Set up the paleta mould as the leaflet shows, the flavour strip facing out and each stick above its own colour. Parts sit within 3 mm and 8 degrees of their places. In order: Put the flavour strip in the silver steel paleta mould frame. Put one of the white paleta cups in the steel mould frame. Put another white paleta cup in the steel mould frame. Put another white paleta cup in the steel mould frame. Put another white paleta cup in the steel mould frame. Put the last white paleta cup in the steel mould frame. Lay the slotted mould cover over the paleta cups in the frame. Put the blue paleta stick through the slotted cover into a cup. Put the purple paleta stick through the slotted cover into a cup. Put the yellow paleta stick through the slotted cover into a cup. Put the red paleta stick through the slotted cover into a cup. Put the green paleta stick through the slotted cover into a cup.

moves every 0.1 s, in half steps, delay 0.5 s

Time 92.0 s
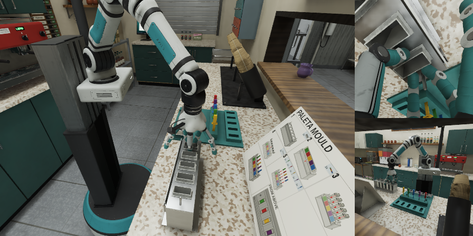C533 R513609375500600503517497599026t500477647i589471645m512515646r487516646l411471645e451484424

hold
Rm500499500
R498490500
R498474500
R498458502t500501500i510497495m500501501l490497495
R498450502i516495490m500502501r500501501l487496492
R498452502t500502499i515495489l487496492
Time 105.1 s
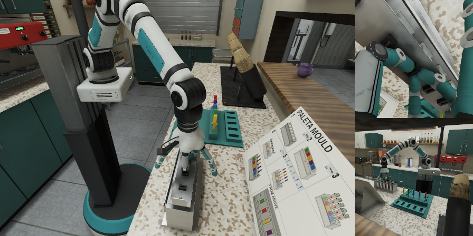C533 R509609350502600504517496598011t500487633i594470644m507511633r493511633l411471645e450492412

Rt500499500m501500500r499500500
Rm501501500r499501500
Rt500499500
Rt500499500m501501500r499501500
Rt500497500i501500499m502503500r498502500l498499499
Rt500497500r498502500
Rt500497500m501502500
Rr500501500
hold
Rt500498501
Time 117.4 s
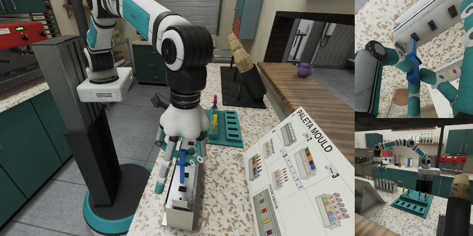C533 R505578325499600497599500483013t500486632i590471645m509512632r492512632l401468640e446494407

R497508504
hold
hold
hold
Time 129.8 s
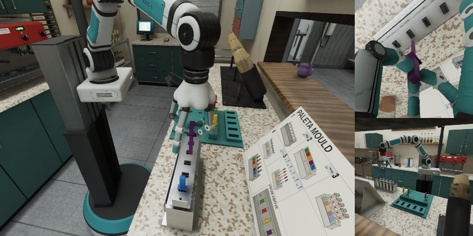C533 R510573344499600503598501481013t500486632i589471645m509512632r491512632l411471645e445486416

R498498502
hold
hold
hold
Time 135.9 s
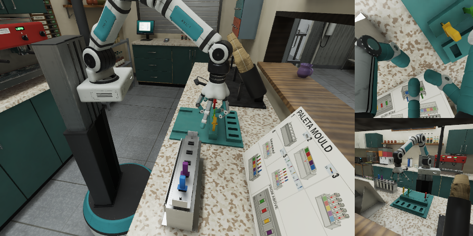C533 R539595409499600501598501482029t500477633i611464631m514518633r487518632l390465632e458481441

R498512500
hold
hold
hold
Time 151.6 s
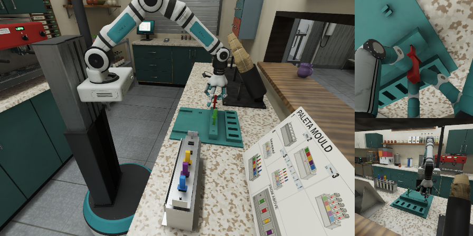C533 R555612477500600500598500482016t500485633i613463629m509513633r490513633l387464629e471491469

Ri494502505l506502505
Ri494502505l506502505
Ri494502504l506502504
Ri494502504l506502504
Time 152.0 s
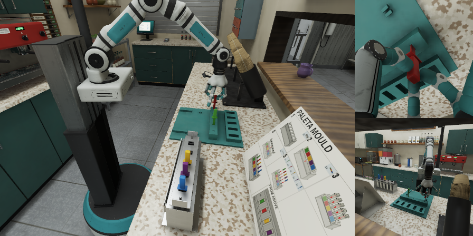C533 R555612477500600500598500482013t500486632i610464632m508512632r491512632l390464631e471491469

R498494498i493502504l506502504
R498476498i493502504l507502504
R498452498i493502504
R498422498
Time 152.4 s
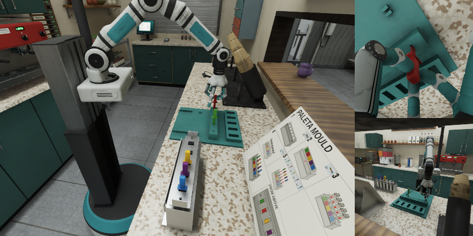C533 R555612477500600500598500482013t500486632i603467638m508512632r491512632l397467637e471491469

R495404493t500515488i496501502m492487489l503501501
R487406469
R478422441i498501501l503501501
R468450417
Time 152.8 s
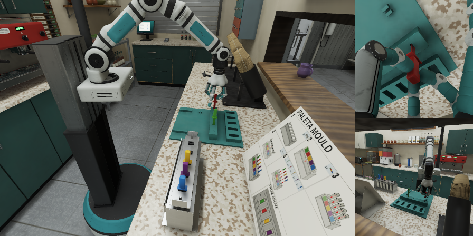C533 R555608477500600500598500482013t500486632i594469643m508512632r491512632l405469643e469489468

R462476404
R461486400
R461486400500500500500
R461486400
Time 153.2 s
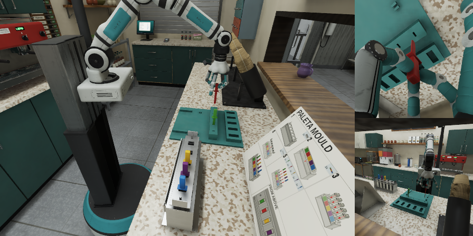C533 R554589472500600500598499482013t500486632i590470645m508512632r491512632l409470644e460480465

R461486398
R461486398
R461486400
R461486400
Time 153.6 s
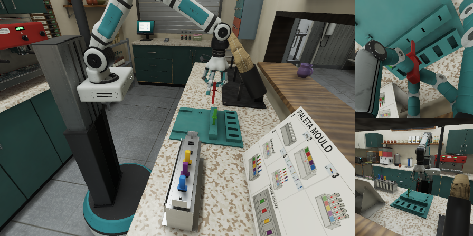C533 R546583452500600500598500482013t500486632i589471645m508512632r491512632l410471645e453475458

R461484400500500500500
R461486400
R461486400
R460486402
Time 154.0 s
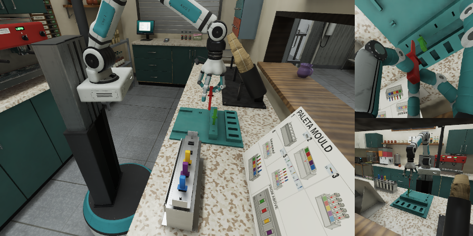C533 R537581429501600500598500482013t500486632i589471645m508512632r491512632l410471645e447473451

R460486402
R461486400
R461486400
R460486402
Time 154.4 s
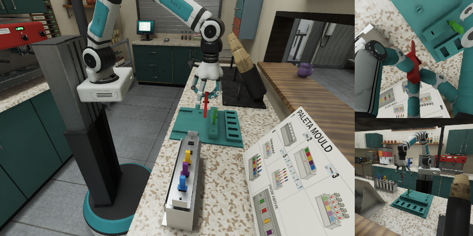C533 R529578407501600501598499482013t500486632i589471645m508512632r491512632l410471645e444472444

R462488406
R466496417
R473506434
R482516464
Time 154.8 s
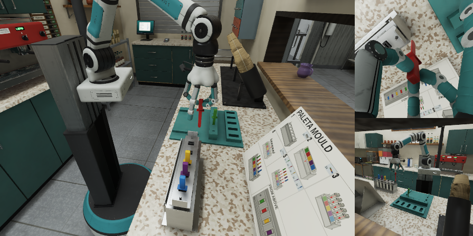C533 R520575385501600501598500482013t500486632i589471645m508512632r491512632l410471645e442474436

R492520488
R496514499
hold
hold
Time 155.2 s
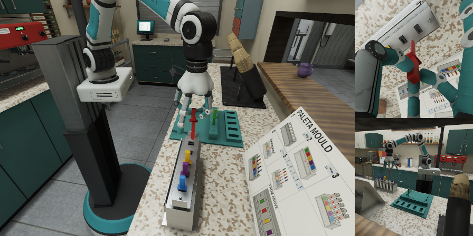C533 R513574365501600501598500482013t500486632i589471645m508512632r491512632l410471645e442477428

hold
hold
hold
R499496506
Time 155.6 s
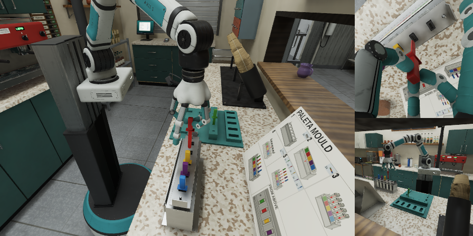C533 R511577361500600501598500482013t500486632i589471645m508512632r491512632l410471645e443478427

Rm493487489r508487489
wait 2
R498502502
R497506504502498500500
R497510504502496500500
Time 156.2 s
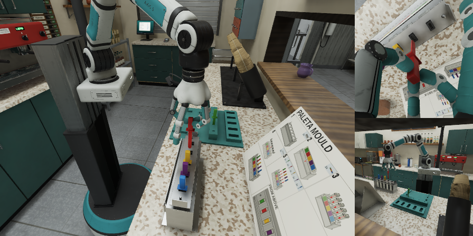C533 R512577362500600500598500482013t500486632i589471645m508512632r491512632l410471645e442478427

R498514502
R496516501
R496516501
R498516502
R498516502
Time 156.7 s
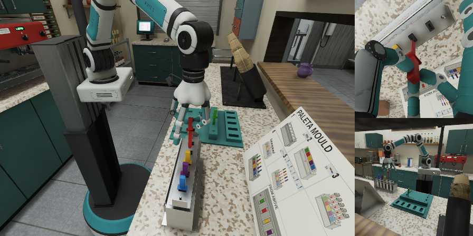C533 R512578362500600501598500483013t500486632i589471645m508512632r491512632l410471645e443478427

hold
R498514502500500500500
R498514502
hold
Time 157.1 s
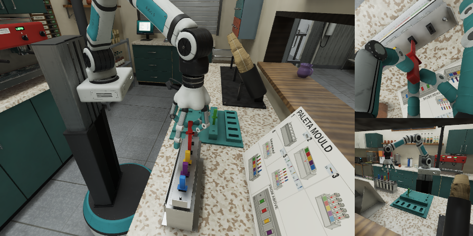C533 R511582362500600501599500483013t500486632i589471645m508512632r491512632l410471645e444479426

R498512502
R498500502
R498484502
R498476502
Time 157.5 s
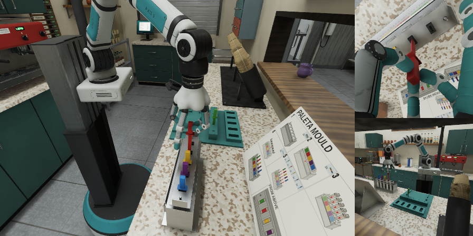C533 R512582362501600501599499483013t500486632i589471645m509512631r491512631l410471645e444479426

R496474501
R496484501
R498492502
hold
hold
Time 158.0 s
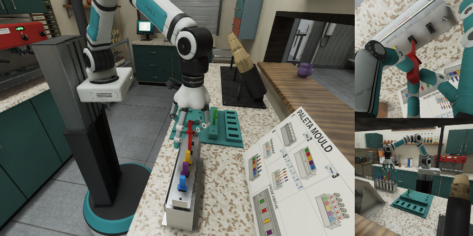C533 R512579362500600501599500483013t500486632i589471645m509512632r491511632l410471645e443478427

R498504502498498500500
R498510500
R498508500498498500500
hold
hold
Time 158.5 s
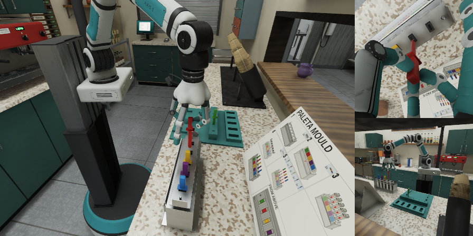C533 R511578362500600501599500483013t500486632i589471645m509512632r491511632l410471645e442478427

hold
R498502502
R498508502500502500500
R496512501
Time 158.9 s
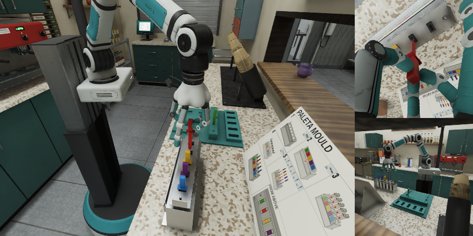C533 R512579362500600500599500485013t500486632i589471645m509512632r491511632l410471645e443478427

R496514501
R498514502
R498512502
hold
hold
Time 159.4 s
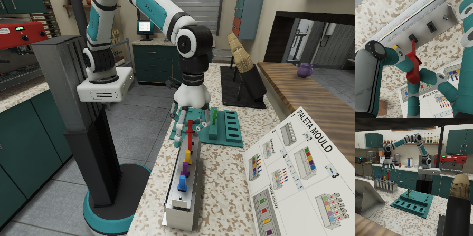C533 R512581362500600500599500484013t500486632i589471645m509512632r491511632l410471645e443478427

hold
R498514502
R498532502
R498546502
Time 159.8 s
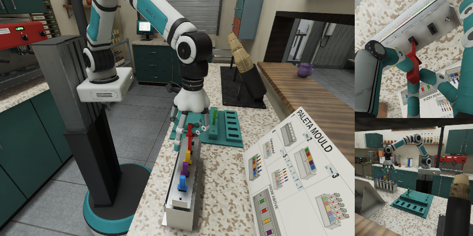C533 R511584362500600500599500484013t500486632i589471645m509512632r491511632l410471645e444479426

R498552502
R497548504
R498536502
R496526501
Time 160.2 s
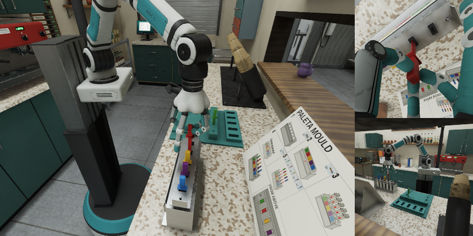C533 R511587362500600500599500484013t500486632i589471645m509512632r491511632l410471645e445480425

R496516501t500512491m494490493r507491492
R498508502t500504497m498496498r502497498
Rt500499500m500501500r499500500
hold
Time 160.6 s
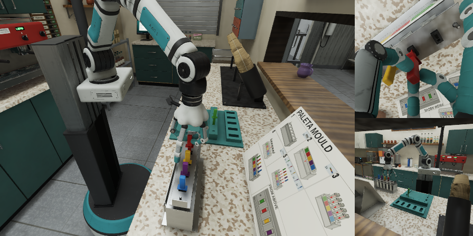C533 R511597362500600500599500484013t500486632i589471645m509512632r491511632l410471645e448483422

Rt500499500m501501500r499501500
hold
Rt500498499m502501499r499502499
hold
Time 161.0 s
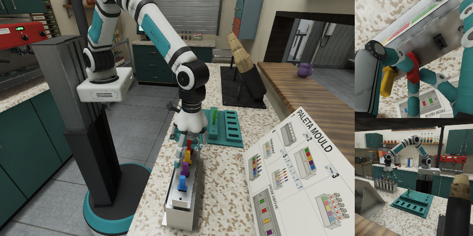C533 R511601362500600500599499484014t500485632i589471645m509512632r491512632l410471645e448484422

hold
Ri510497495m500501501r500501501l490497495
Rt500499501i513496492m500501501l487496492
Ri516495489l487496492
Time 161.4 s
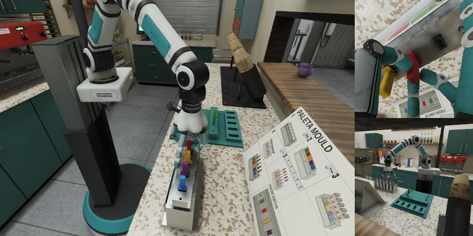C533 R511601362500600500599500484017t500484632i589471645m510513632r490513632l410471645e448484422

Ri514495489l488496491
R498494502t500498500m501502500r499502500
R498476502t500496500i506498495m503504500r498503500l493498494
R499456506i503499497r498503500
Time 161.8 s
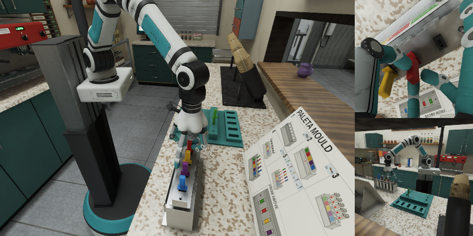C533 R511601362500600500599500484021t500482632i595469643m511514632r489515632l405469642e448484422

R508442524l497499498
R518440546
R530466570i501500499l499499499
R539494588500502500500
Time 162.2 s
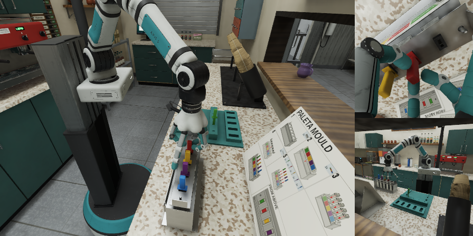C533 R511600362500600500599500484023t500480632i610464632m511516632r489516632l392465633e448483422

R545508593l499500499
R545510593
R543510593
R543508593
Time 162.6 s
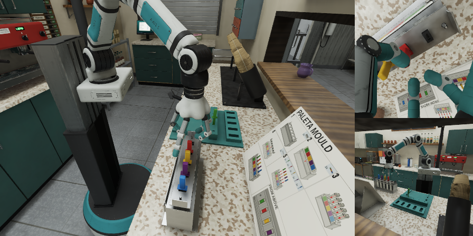C533 R515589369501600499599499484029t500477632i612464629m513518632r487518633l388464630e446479429

R543508593
R543510593502502500500
R543510593
R543510591
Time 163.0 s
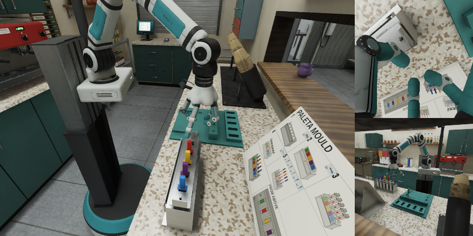C533 R525591389500600499599500483030t500477632i613464629m514519632r487518633l387463629e450477437

R541510590
R539510588
R534516573
R525524553
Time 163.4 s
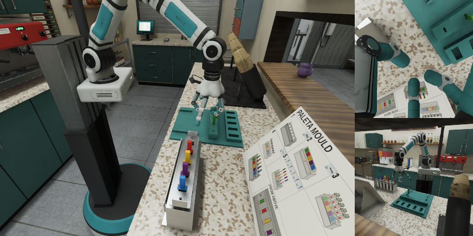C533 R535593410500600499598500482030t500477632i613464629m514519632r487518633l387463629e454478444

R513524529
R502522511
R498512502
hold
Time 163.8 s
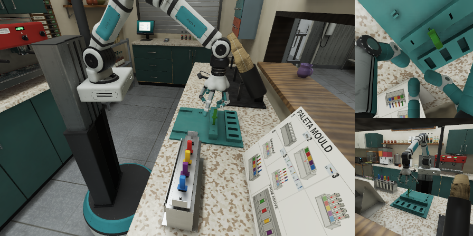C533 R545596430500600499598500482030t500477632i613464629m514519632r487518633l387463629e460481450

hold
hold
hold
R499498496
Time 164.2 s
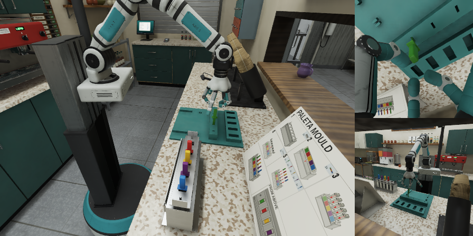C533 R548601436500600500598500482030t500477632i613464629m514519632r487518633l387463629e463483452

hold
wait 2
R498514500
R498530500
R500536500
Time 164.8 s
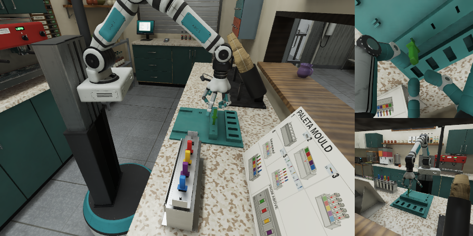C533 R548601435500600500598500482030t500477632i613464629m514519632r487518633l387463629e463484451

R500532500
R498526500
R496518499
hold
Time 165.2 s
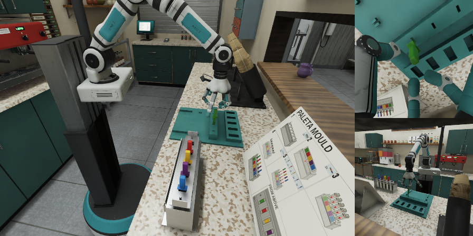C533 R548604435500600500598500482030t500477632i613464629m514519632r487518633l387463629e465485451

hold
Rt500502500m499499500r501499500
Rt500505500m497496500r503496500
hold
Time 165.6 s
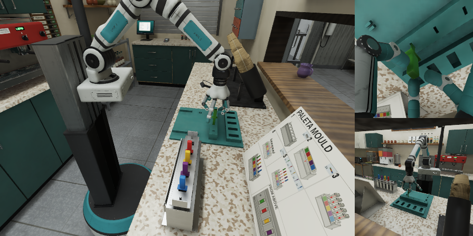C533 R548611435500600500598500482030t500477632i613464629m514519632r487518633l387463629e467487451

Rt500505500m497496500r503496500
Rt500505500m497496500r503496500
Rt500505500m497496500r503496500
Rt500501500m497496500r502498500
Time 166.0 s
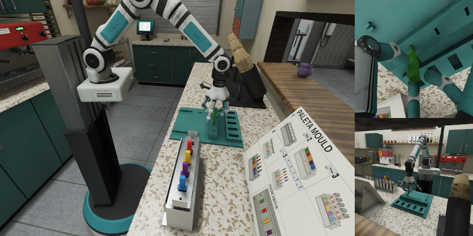C533 R548611435500600500598500482026t500479632i613464629m513517632r488517633l387463629e467487451

Rt500503497i499500501m498498497r502497497l501500501
Rt500510492i498501502m495493493r505492492l505501504
Rt500516487i495501504m492489489r509488488l506502505
Rt500516487i494502505m492488489r509488489l506502505
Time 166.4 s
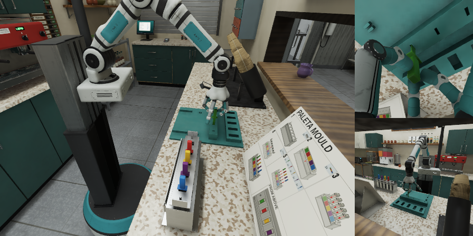C533 R548611435500600500598500482015t500485633i613464629m509513633r491513634l387463629e467487451

Ri494502505r509487489l506502505
Ri494502505l506502505
Ri494502504l506502504
Ri494502504l506502504
R498496500i494502504l506502504
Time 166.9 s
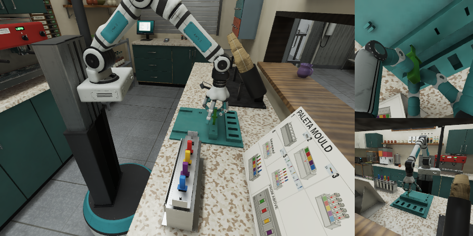C533 R548611435500600500598500482013t500486632i608465632m509512632r492512632l392465633e467488451

R498478500i494502504l507502504
R498454500i494502504l507502504
R498426498i494502503l507502504
R497408495i494502503l505502503
